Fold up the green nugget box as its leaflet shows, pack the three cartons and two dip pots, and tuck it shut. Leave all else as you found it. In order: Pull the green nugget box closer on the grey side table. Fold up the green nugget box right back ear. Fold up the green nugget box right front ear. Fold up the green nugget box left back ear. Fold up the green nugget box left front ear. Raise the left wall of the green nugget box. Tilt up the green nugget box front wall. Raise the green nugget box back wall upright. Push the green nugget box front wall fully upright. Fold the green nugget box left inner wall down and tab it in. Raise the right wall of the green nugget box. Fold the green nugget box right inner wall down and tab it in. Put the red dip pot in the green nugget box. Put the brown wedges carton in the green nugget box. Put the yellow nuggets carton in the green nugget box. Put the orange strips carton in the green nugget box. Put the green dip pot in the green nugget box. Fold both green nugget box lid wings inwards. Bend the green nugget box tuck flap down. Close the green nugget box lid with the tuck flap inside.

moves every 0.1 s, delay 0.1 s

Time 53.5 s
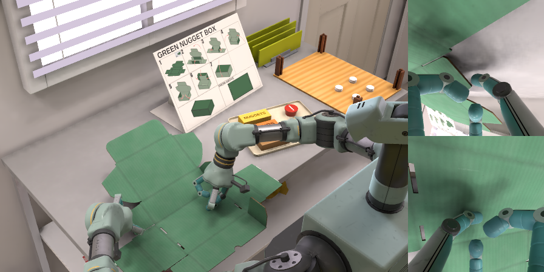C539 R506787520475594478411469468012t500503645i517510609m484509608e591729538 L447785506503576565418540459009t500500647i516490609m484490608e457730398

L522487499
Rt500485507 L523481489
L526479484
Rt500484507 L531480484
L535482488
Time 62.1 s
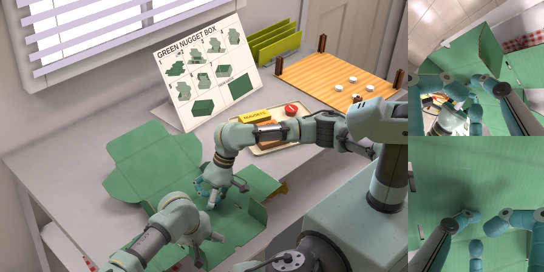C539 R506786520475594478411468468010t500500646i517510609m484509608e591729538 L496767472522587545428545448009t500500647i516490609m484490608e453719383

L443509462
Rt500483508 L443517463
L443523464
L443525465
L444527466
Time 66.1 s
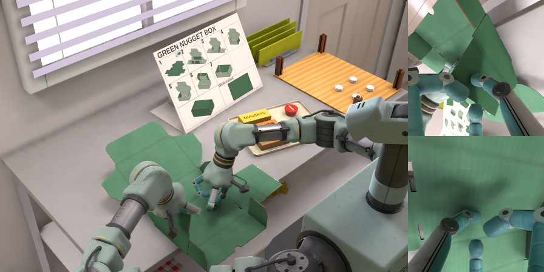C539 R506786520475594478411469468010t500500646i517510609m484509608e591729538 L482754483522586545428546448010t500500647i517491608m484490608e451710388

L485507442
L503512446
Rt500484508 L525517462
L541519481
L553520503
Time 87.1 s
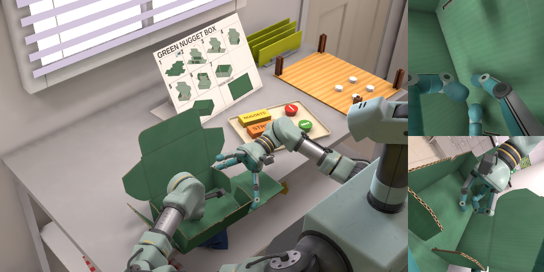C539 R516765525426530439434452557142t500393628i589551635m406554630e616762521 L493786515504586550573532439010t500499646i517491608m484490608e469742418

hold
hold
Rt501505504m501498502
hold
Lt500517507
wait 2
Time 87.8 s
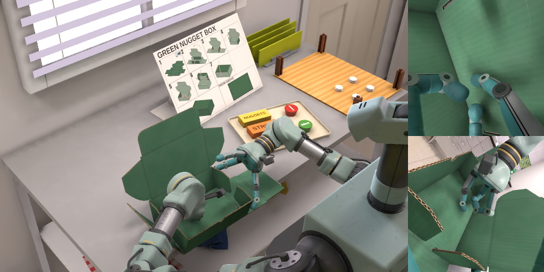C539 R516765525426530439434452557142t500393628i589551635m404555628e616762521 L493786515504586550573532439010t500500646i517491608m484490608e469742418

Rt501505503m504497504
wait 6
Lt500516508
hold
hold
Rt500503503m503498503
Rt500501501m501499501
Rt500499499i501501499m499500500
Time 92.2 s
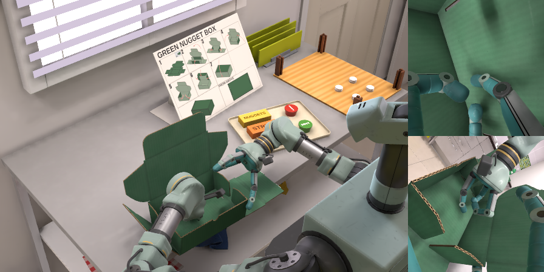C539 R516765524426529439433452558142t500398634i572541645m410554632e616763521 L493786515504586550573532439010t500499646i517491608m484490608e469742418

Rt500507503i507505495
Rt500507504i504503497m497499498
Rt500511507i488493506m507495507
Rt500521511i470482511m523486516
Rt500533512i453473510m540477521
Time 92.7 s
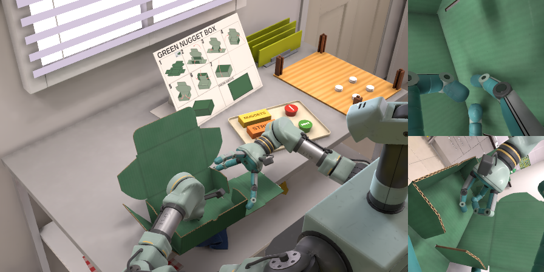C539 R516766525426530439434452558142t500405638i570541645m408553632e616763521 L493786515504586550573532439010t500499646i517491608m484490608e469742418

Rt500533511i456474504m542476519
Rt500532510i471483502m535480511 Lt500518509
Rt500524509i494497502m522485508
R496495496t500516507i514508503m511490505 Lt500519509
R495495494500501502500t500511505i524514501m504493503 Lt500520509
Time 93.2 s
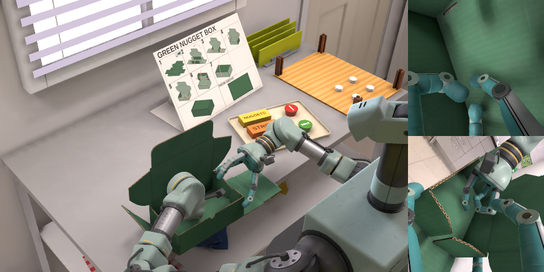C539 R517766525427530439433453558125t500415644i531518652m424548641e617762522 L493786515504586550573532439011t500498646i517491608m484490608e469742418

R494496494500503502500t500508503i523513498m501495501e495507493
R494496493500504502500t500507503i518510497m499497501 Lt500521508
R493497492500504501500t500507503i513507497m499499500
R494497493500504501500t500506502i510505497m499500499
R495498494i507504498m500499500
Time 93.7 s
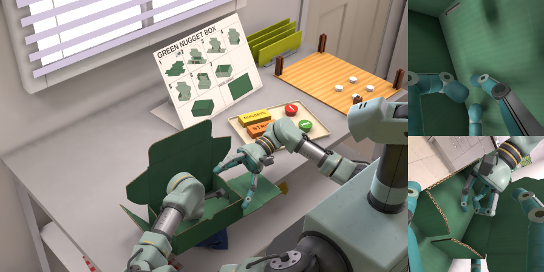C539 R516765524425531442435453559142t500411643i562535650m417548638e617764520 L493786515504586550573532439010t500499646i517491608m484490608e469742418

Rt500506502i505503498m502499501
Rt500505502
Rt500504502i502502499 Lt500521509
Ri502501499
Rm504498503
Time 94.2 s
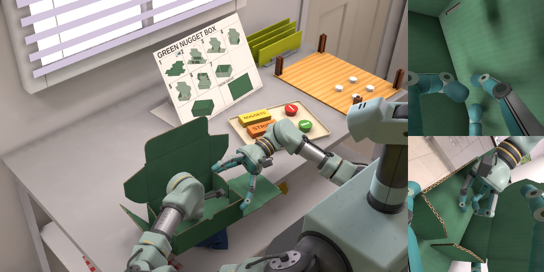C539 R515765523424531443436452560142t500411643i567539648m414550636e617765519 L492786515504586550573532439010t500499646i517491608m484490608e469742418

hold
Rt500504502i501501500
hold
Rm504497503
hold
hold
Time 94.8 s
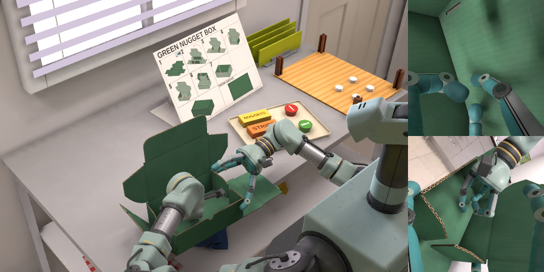C539 R515765523424530443436452560142t500411643i569540647m414550635e617765519 L492786515504586550573532439010t500499646i517491608m484490608e469742418

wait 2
L505501498
L504494497
L504479495500503498500
R499499497 L501465491501505498500
L497449486503509497500t500514504
L494437482504512496500t500493498
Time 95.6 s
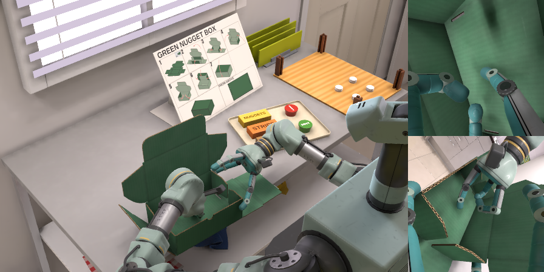C539 R515765523424530443436452560142t500411643i569540647m414551635e617765519 L493776512509585551570531436023t500520655i517491608m484490608e465737417

L491433477505514494500t500486495
L487434474505516494500t500484494
L479439469506516494500t500488494
L471444465506517494500
L463449461506517494500e486480460
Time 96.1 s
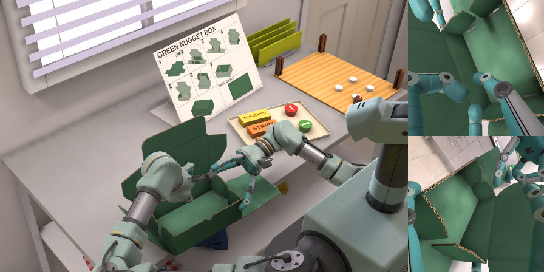C539 R515765523424530443436452560142t500412643i569540647m414551635e617765519 L486752502526580553558531425010t500501647i517491608m484490608e456724406

L459453459506517494500e489482460
L455462458506517494500
L452473458506517494500
L448488458506516494500
L445501457506516494500
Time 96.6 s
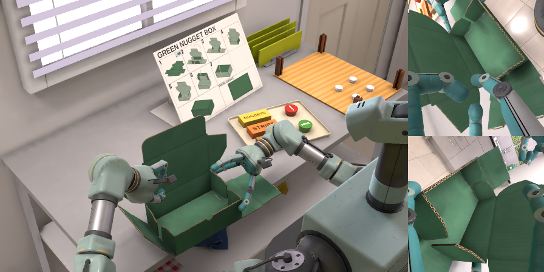C539 R514765523424530443436452560142t500412643i569540647m414551635e617765518 L470740487543574552544533417010t500500647i517491608m484490608e453718390

L443510457506516494500
L443513457506516494500
L448513461506515495500
L456510467505513496500
L471506478504509497500
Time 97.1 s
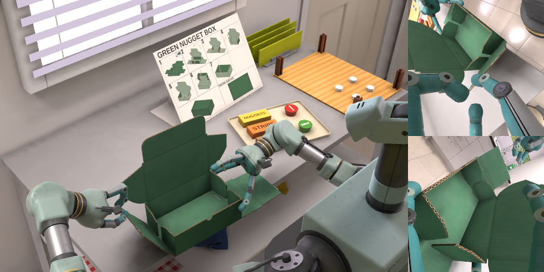C539 R514765522424530443436452560142t500412643i569540647m414551635e617765519 L446745470560565547528538412010t500500647i517491608m484490608e453718386

L485503487
hold
hold
hold
hold
hold
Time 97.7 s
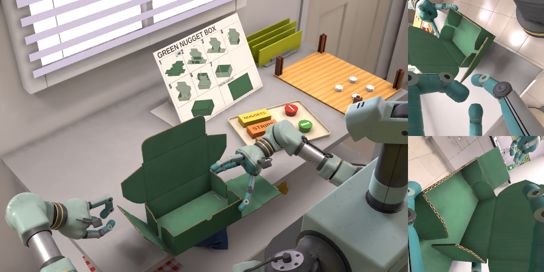C539 R514765522424530443436452560142t500412643i569540647m414551635e617765518 L444745468562564546526538411010t500500647i517491608m484490608e453718387

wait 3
Lt500504502i501499505m499500504
L502498500t500521507i508495522m491495521
Lt500552508i529483537m471484537
Lt500570500i543475533m457475533
Li545474516m455474516
Lm471483503
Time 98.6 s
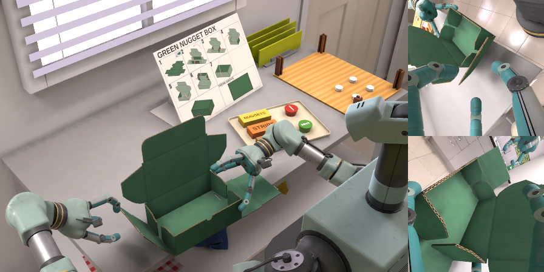C539 R514765522424530443436452560142t500412643i569540647m414551635e617765518 L444745468562564546526538411117t500568652i557467648m443467648e453718387

Lt500514495
Li505497499m495497499
hold
L502501499t500501499i499500500m501500500
L501507499501500499500i499500500
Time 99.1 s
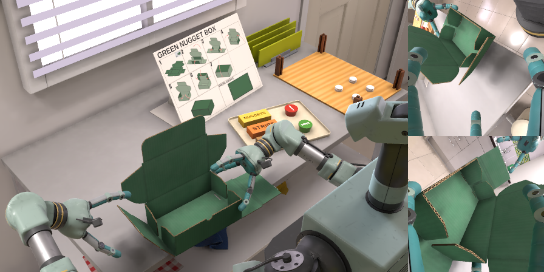C539 R514765522424530443436452560142t500412643i569540647m414551635e617765518 L444745468562564546526538411142t500582647i571459646m429459647e453718387

R502498499 L501516498503501497500t500497501i496502502m504502502
R502498498 L499526498504501494500t500486503i483510505m517510505
R503499498 L499534498506500492500t500496500i496502500m503502500
R502499498 L498538498506500491500t500499498i500500498m499500498
L498540498507500491500t500502498i504498497m495498497e510527519
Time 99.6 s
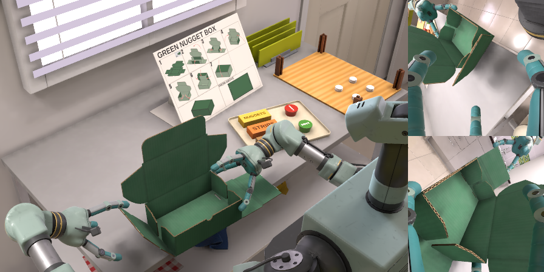C539 R515765522424530443436452560142t500412643i569540647m414551635e617765518 L443754468566558548528541413127t500573648i561465649m439464650e454724389

L498541497507500492500t500499499i500500498m499500498e511529525
R502499499 L498541497506500492500t500496500i497502499m502501499e513527531
L498539497506500492500t500496500i497502500m503501500e513521538
L500533498505500493500m503502500e511511540
L501524499504500495500t500493501i490506502m510506502e508504536
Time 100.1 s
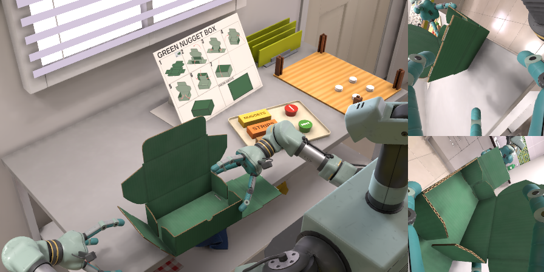C539 R515765522424530443436452560142t500412643i569540647m414551635e617765518 L441771467572544553533545417126t500571647i561465647m438464647e459733399

L503514499t500499500i499500500m502501500e504500527
Lt500494501i490506501m509505501e501497516
Lt500503499i504498499m497498499
hold
hold
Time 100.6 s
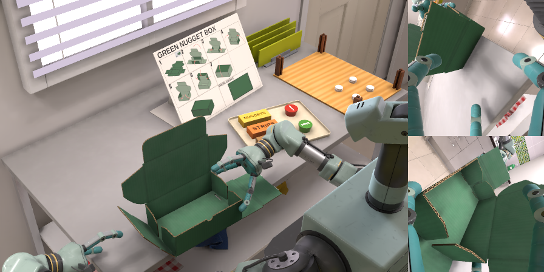C539 R515765522424530443436452560142t500412643i569540647m414551635e617765518 L441775467574541554534546418115t500567647i556468648m444467648e460733405

Li503498499
hold
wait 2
R503498500 L504497499
hold
L504497498
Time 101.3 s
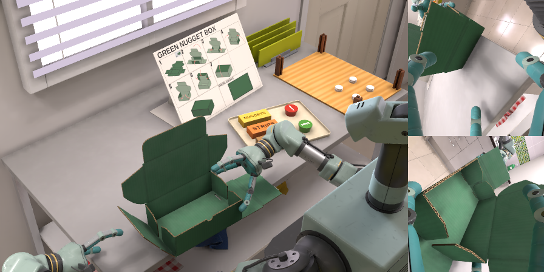C539 R515765522424530443436452560142t500412643i569540647m414551635e618765518 L441775467573542554534546418123t500570647i560465646m440465647e460734404

hold
hold
hold
hold
L506499501t500498500i499501500m501500499
L509499504t500496500i496502500m502501499
